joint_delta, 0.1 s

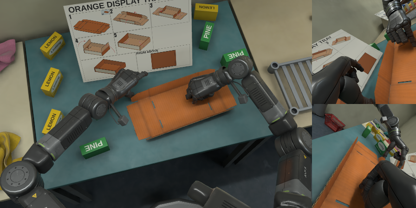R joints 60 33 -41 78 96 -84 -66, 531 -136 794, 0 19 -98, -8 98 19, 0, tips 21 44 80, 17 49 125, 6 44 75, -10 41 66, -23 39 60. L joints 87 41 -95 88 102 -12 -21, 621 56 832, 30 -40 -86, -53 68 -50, 51, tips 15 -2 125, 15 -92 126, 6 -44 74, -10 -40 66, -21 -39 60. Torso joints 193. Base. Camera 104 102 1939, 36 -8 -93, -20 -98 1

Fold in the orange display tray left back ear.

R485500491501486509495500t500500500i496513502m500500500r500500500l500500500 L535514442555298535724499t500500500i500500500m500500500r499500500l500501500 T499 B500500500
